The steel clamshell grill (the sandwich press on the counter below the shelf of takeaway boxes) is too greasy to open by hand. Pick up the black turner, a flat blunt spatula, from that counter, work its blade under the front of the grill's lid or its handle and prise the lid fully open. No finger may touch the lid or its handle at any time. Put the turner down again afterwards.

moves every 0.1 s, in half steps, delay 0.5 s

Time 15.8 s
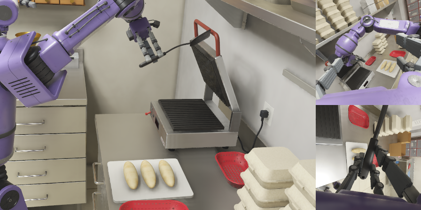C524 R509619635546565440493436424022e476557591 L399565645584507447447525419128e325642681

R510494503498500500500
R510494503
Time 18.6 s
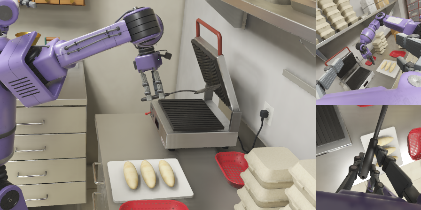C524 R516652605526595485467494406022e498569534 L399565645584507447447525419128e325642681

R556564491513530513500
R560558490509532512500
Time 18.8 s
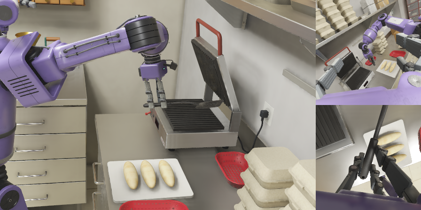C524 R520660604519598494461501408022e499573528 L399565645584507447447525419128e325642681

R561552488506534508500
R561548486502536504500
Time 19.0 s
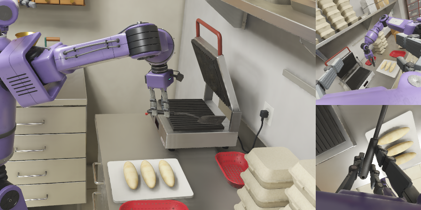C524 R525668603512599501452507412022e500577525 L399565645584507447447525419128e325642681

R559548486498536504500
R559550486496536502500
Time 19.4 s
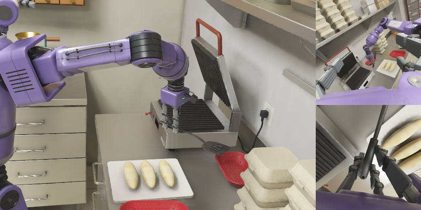C524 R538682600503600508432508427022e502582528 L399565646584507447447525419128e325642681

R559568486494534500500
R547570489494528498500
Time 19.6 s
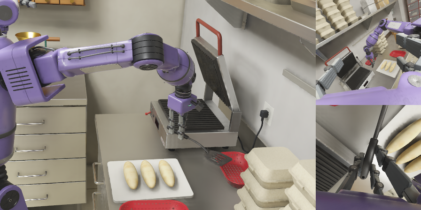C524 R544687598502600507422506438022e504585532 L399565645584507447447525419128e325642681

R534566492496520498500
R520556495498512498500
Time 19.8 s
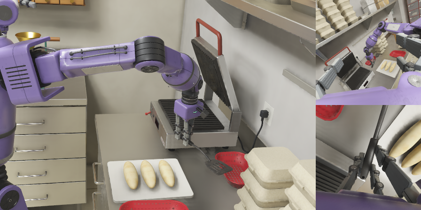C524 R551693596501600505414504450022e505589536 L399565645584507447447525419128e325642681

R510546495498506500500
R506532500498504500500
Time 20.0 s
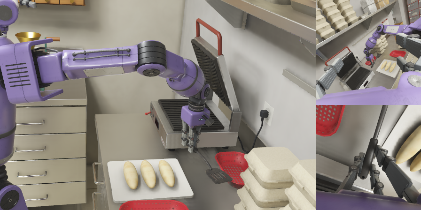C524 R558701595500600503408501462022e506595543 L399565645584507447447525419128e325642681

R502522500
R500516500
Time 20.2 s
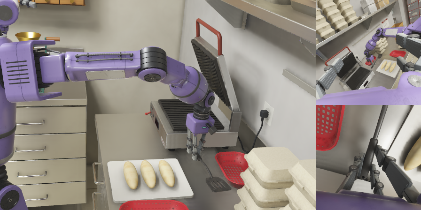C524 R562708594500600501405501470022e507601547 L399565646584507447447525419128e325642681

R500512498
hold
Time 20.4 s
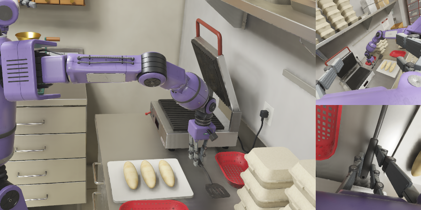C524 R563714593500600501404500472022e507606550 L399565645584507447447525419128e325642681

R500500502
hold
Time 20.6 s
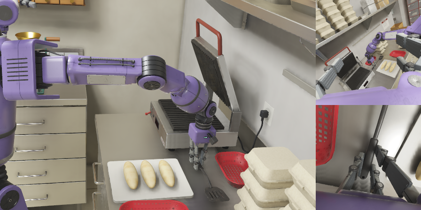C524 R564716593500600500404500473022e507608551 L399565645584507447447525419128e325642681

hold
R500500498500500500526
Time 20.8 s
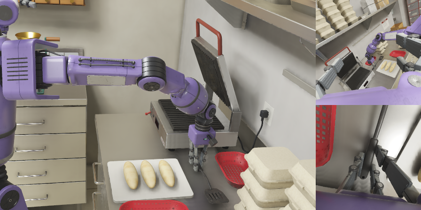C524 R564718593500600500404500473022e507609551 L399565646584507447447525419128e325642681

hold
hold
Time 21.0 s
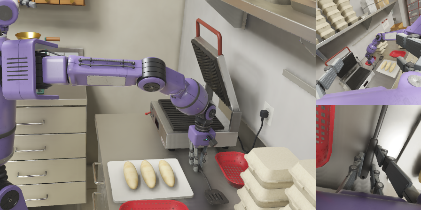C524 R564718593501600500404501473022e507609551 L399565645584507447447525419128e325642681

hold
hold
hold
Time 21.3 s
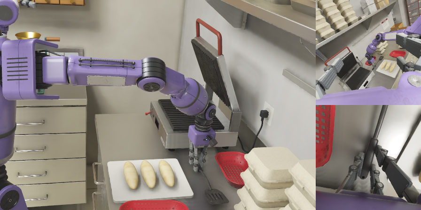C524 R564718593500600500404500473022e507609551 L399565646584507447447525419128e325642681

R500498502
R500492500
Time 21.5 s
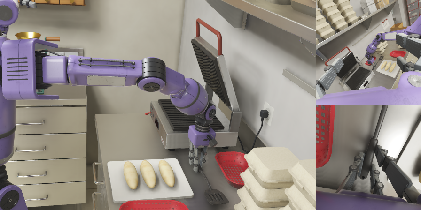C524 R564718593500600500404501473025e507609551 L399565645584507447447525419128e325642681

R500482500
R500464500
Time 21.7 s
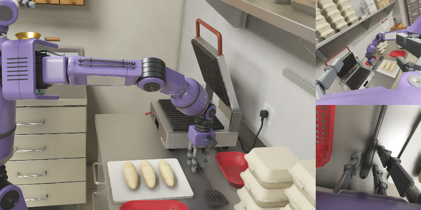C524 R564718593500600500404501473049e507609551 L399565645584507447447525419128e325642681

R498448498502500498509
R492436492508500492500
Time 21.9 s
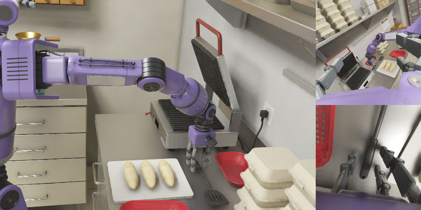C524 R564718593500600500404500473049e507609551 L399565646584507447447525419128e325642681

R485432485513500483521
R477438479517500479500
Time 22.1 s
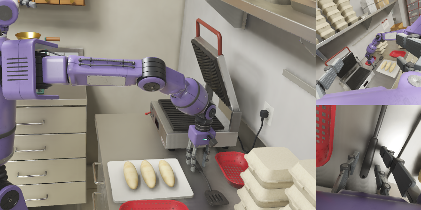C524 R564717593500600500404500473049e507608551 L399565646584507447447525419128e325642681

R475448477519500477517e480452397
R475454479521500477500e476472393
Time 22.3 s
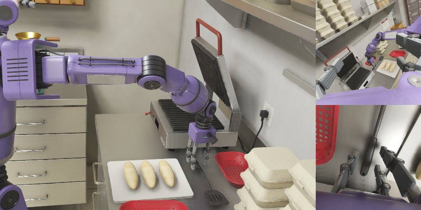C524 R564712593501600501404501473049e507603548 L399565646584507447447525419128e325642681

R477456483521500479510e472484397
R479460485517500481500
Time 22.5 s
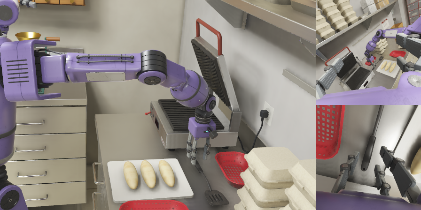C524 R563705592506600504404507473056e506595539 L399565646584507447447525419128e325642681

R483472487513498485503
R490478495509498489500
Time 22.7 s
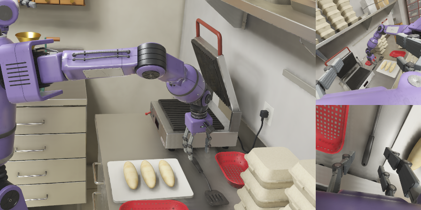C524 R560698590515598511405517474072e504589528 L399565645584507447447525419128e325642681

R494488496506500496500
hold
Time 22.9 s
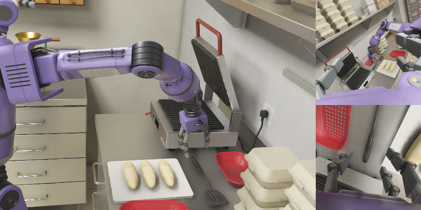C524 R557693588524595519407528476083e501587516 L399564645584507447447525419128e325642681

hold
R500500500500500500500
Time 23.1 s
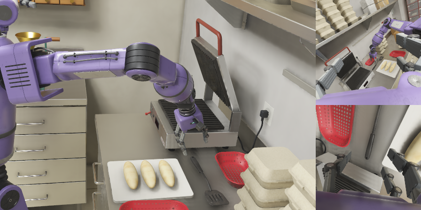C524 R555689586531592524410536478089e498586509 L399565645584507447447525419128e325642681

hold
hold
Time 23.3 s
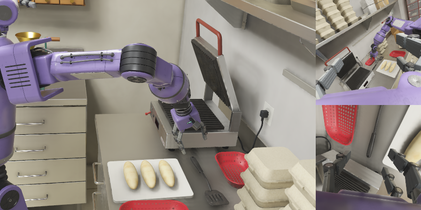C524 R554687585534590527411540478090e497586507 L399565645584507447447525419128e325642681

hold
hold
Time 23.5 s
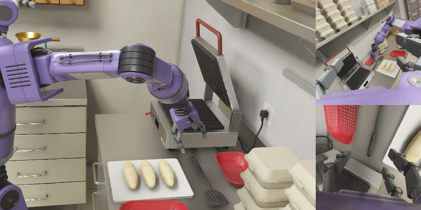C524 R554687585534590528411540479089e497586507 L399565645584507447447525419128e325642681

hold
hold
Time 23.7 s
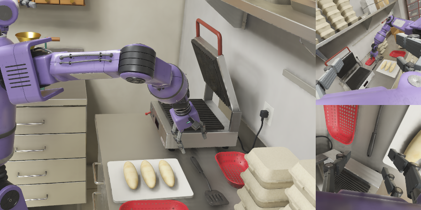C524 R553687585534590528411540479090e497586506 L399565646584507447447525419128e325642681

hold
hold
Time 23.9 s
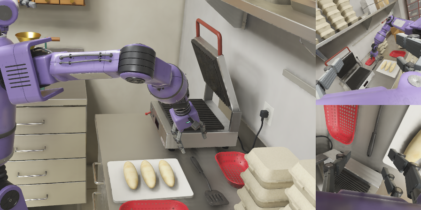C524 R553687585534590528411540479090e497586506 L399565645584507447447525419128e325642681

hold
hold
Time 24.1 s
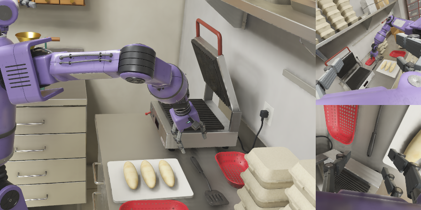C524 R553687585534590528411540479089e497586506 L399565645584507447447525419128e325642681

hold
hold
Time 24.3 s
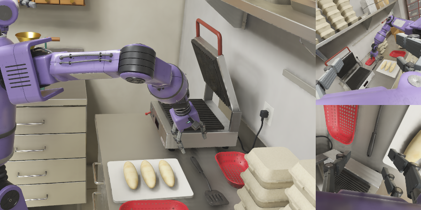C524 R553687585534590528411540479090e497586506 L399565645584507447447525419128e325642681

hold
hold
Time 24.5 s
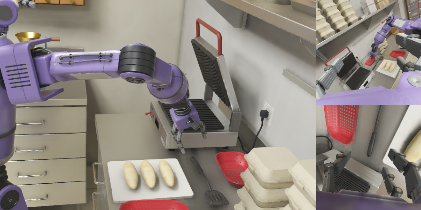C524 R553687585534590528411540479090e497586506 L399565645584507447447525419128e325642681

done
